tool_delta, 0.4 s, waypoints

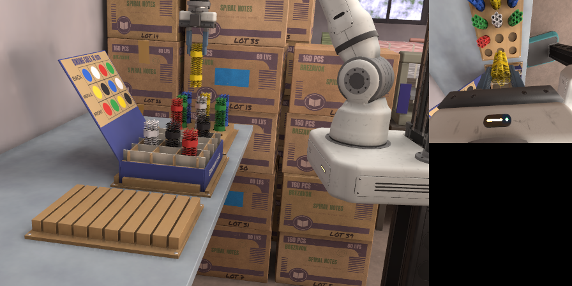R -50 139 1519, 0 100 0, 98 0 -18, 38. Base. Camera 447, 1 28 96, 100 -4 0

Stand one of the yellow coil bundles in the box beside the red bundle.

R351504497500500500497 B500500500
